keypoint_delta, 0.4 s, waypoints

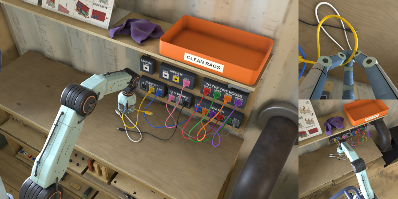R -127 1150 1092, -13 99 9, -86 -16 49, 0, tips 0 -6 148, 6 3 150, -6 4 149. Base. Camera 1298, 0 70 72, 100 0 0

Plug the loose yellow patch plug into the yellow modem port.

R426519533500502487482499459t500513493i482490489m518490489 B500500500
